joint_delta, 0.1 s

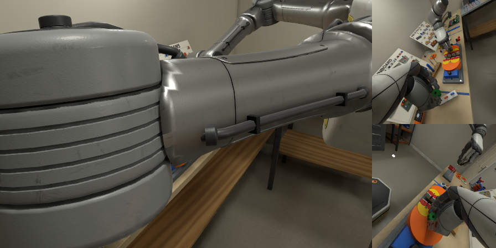R joints 82 51 -97 112 102 -32 -31, 544 -57 79, 0 -2 -100, -11 99 -2, 16, tips 16 34 134, 26 65 135, 7 67 135, -11 47 60. L joints 54 88 -64 134 80 -40 8, 519 270 184, 0 0 -100, -58 81 0, 16, tips 16 -33 134, 26 -66 135, 6 -66 135, -11 -47 60. Torso joints 736. Base. Camera 98 682 533, 47 -76 -45, -85 -53 0

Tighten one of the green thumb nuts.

R468527474557200555869485t501515495i498491497m499494498r500500500 L502498496499497501502485t494484495i499506498m500508497r499501500 T501 B500500500
